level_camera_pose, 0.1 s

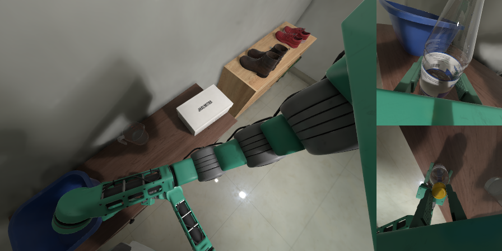R -286 622 -83, 0 100 0, -59 0 81, 30. L -312 744 -83, -99 17 0, 0 0 100, 61. Base. Camera 827, 0 93 36, 100 0 0
R429656229500600500441500581030 L422686229401517500500500600061 B500500500

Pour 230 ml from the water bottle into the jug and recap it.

R429656229500600500442500581046 L422686229401517500500500600079
